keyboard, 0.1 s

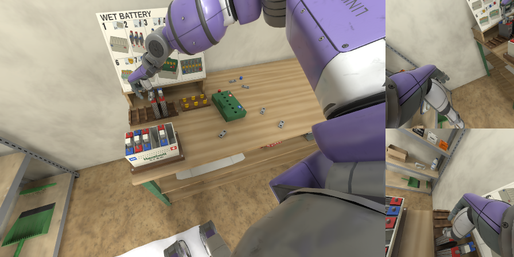R -188 348 414, 1 100 -1, -96 1 28, 11, tips 15 29 124, 15 66 125, 7 43 74, -10 40 66. L -480 275 -14, 0 100 0, 46 0 -89, 96, tips 15 12 123, 21 -106 124, 4 -106 125, -13 -107 122. Base. Head -27 53. Camera 1370, 0 80 60, 100 0 0

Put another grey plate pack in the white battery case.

R> r1 w11 e7 x1
